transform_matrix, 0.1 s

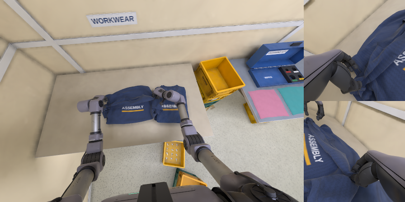R 559 -74 60, 1 18 -98, 84 54 10, 0, tips 13 44 122, 21 55 125, 5 55 125, -11 50 122, -29 51 109. L 537 344 79, -9 0 -100, -99 12 9, 37, tips 15 -21 124, 23 -73 125, 5 -73 125, -13 -73 122, -34 -73 109. Base. Camera 216 -6 868, 36 -4 -93, -11 -99 0
right matrix: -0.549 0.836 0.006 0.559 0.823 0.539 0.178 -0.074 0.146 0.103 -0.984 0.060; gripper: 0.000; thumb: 0.013 0.044 0.122; index: 0.021 0.055 0.125; middle: 0.005 0.055 0.125; ring: -0.011 0.050 0.122; little: -0.029 0.051 0.109
left matrix: -0.118 -0.989 -0.094 0.537 -0.993 0.118 0.001 0.344 0.010 0.093 -0.996 0.079; gripper: 0.037; thumb: 0.015 -0.021 0.124; index: 0.023 -0.073 0.125; middle: 0.005 -0.073 0.125; ring: -0.013 -0.073 0.122; little: -0.034 -0.073 0.109
base: 0.000 0.000 0.000

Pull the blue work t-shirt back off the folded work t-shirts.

right matrix: -0.548 0.836 0.005 0.559 0.823 0.539 0.178 -0.074 0.146 0.102 -0.984 0.059; thumb: 0.021 0.081 0.098; index: 0.019 0.032 0.113; middle: 0.005 0.043 0.119
left matrix: -0.119 -0.989 -0.086 0.543 -0.993 0.119 0.001 0.335 0.010 0.086 -0.996 0.089; gripper: 0.044; thumb: 0.015 -0.017 0.124; index: 0.023 -0.077 0.125; middle: 0.005 -0.077 0.125; ring: -0.013 -0.077 0.122; little: -0.035 -0.077 0.109
